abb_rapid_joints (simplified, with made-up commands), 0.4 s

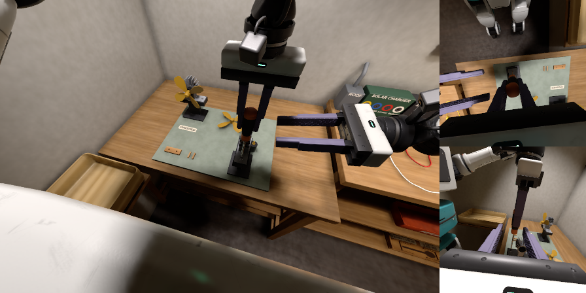R joints 50 60 -53 112 -41 50 -68, 410 -55 293, -1 97 -23, 100 1 0, 56. L joints 118 15 -102 93 -63 86 -106, 421 23 285, 0 0 -100, -1 100 0, 29. Torso joints 393. Base. Head 15 53. Camera 141 19 554, 58 16 -80, 26 -97 0
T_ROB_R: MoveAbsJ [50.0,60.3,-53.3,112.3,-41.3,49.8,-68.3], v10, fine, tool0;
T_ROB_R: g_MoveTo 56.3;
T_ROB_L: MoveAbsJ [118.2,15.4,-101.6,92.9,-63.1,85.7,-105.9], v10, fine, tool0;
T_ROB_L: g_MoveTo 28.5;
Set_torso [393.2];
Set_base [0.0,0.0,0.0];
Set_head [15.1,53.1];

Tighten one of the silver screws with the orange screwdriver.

T_ROB_R: MoveAbsJ [49.9,60.3,-53.4,112.3,-41.3,49.8,-68.4], v10, fine, tool0;
T_ROB_L: MoveAbsJ [123.3,14.2,-108.1,92.9,-57.8,81.0,-56.9], v80, fine, tool0;
T_ROB_L: g_MoveTo 18.9;
Set_torso [394.5];
Set_base [-0.1,0.0,0.0];
